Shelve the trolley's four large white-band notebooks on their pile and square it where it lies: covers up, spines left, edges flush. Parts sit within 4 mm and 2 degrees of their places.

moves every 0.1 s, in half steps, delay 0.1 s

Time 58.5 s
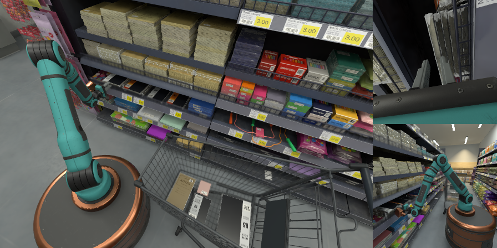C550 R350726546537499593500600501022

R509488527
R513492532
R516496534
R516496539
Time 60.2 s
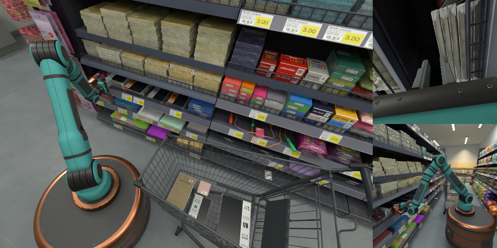C550 R352724553538500593500600500022

R492472380490514508500
R517464378486522514500
R539458382482528518500
R557456387479534522500
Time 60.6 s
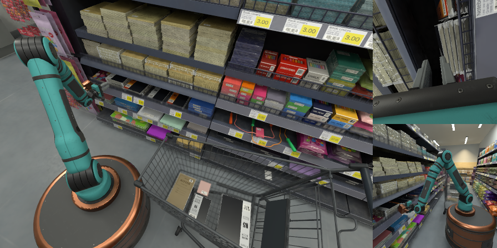C550 R351719534545507589494600495022

R565456392477536522500
R568456396477538524500
R568456398476538524500
R570456397477538524500
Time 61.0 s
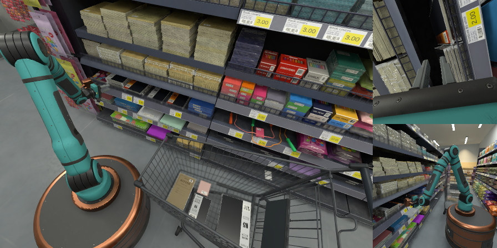C550 R360713518558522578482597486022

R572456397477538525500
R575456393478540526500
R576454393480540527500
R581454391482540527500
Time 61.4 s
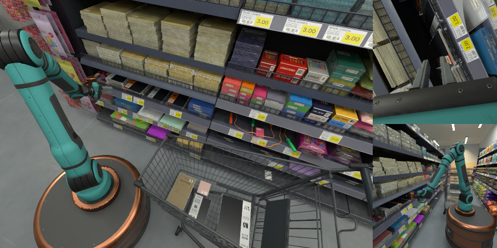C550 R374706499570542558463590479022

R585454389482540527500
R588456388484538526500
R590456391485538526500
R591458392489538526500
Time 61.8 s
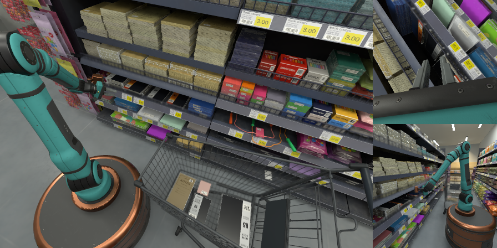C550 R388699481573557538445582481022

R594458394491538527500
R595460395494538525500
R596460396495536524500
R597462398496536522500
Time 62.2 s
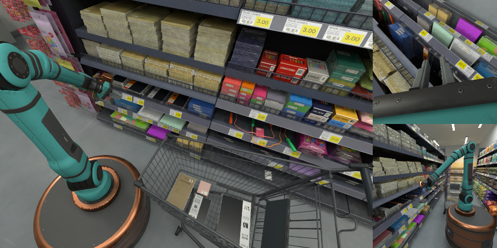C550 R403692463569570519431571490022

R599462401497534522500
R601462403500534522500
R601462405501534522500
R603464404502534522500
